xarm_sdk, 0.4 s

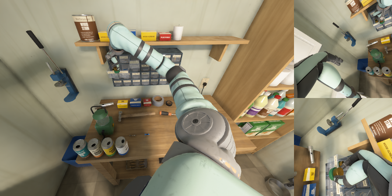R 532 -360 437, 7 -22 -97, 100 1 7, 10, tips 13 23 104, 13 55 105, 5 37 53. L 281 -9 626, 0 0 -100, -100 0 0, 81, tips 13 10 103, 18 -89 104, 3 -89 105. Camera 50 -66 670, 50 -58 -65, -76 -65 0
right.set_servo_cartesian([531.7, -360.1, 436.8, 175.8, 13.0, 89.7])
right.set_gripper_position(108)
right.move_thumb(13.0, 23.4, 104.4)
right.move_index(12.7, 55.1, 105.3)
right.move_middle(5.0, 37.4, 53.4)
left.set_servo_cartesian([281.4, -9.1, 625.6, 179.9, 0.2, -90.0])
left.set_gripper_position(850)
left.move_thumb(12.7, 10.3, 103.3)
left.move_index(17.8, -89.0, 104.3)
left.move_middle(3.4, -89.4, 105.3)

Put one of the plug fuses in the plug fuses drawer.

right.set_servo_cartesian([603.6, -380.8, 451.4, 174.8, 13.5, 89.1])
right.set_gripper_position(0)
right.move_thumb(13.1, 31.6, 102.0)
right.move_index(14.1, 46.3, 103.0)
right.move_middle(4.9, 36.9, 54.1)
left.set_servo_cartesian([281.6, -9.2, 626.0, 180.0, 0.1, -90.0])
